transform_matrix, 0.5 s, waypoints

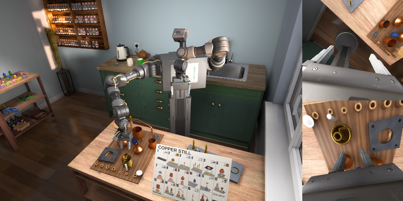R 543 -485 116, 6 -1 -100, -31 -95 -1, 45. L 310 -62 386, 0 0 -100, 0 -100 0, 110. Base. Camera 1572 -279 1079, -86 0 -51, 4 100 -7
right matrix: 0.951 -0.305 0.056 0.543 -0.305 -0.952 -0.012 -0.485 0.057 -0.005 -0.998 0.116; gripper: 0.045
left matrix: 1.000 0.000 0.000 0.310 0.000 -1.000 0.000 -0.062 0.000 0.000 -1.000 0.386; gripper: 0.110
base: 0.000 0.000 0.000

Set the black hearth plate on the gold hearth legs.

right matrix: 0.944 -0.330 0.006 0.528 -0.330 -0.944 0.000 -0.570 0.006 -0.002 -1.000 0.078
base: 0.000 0.000 -0.001
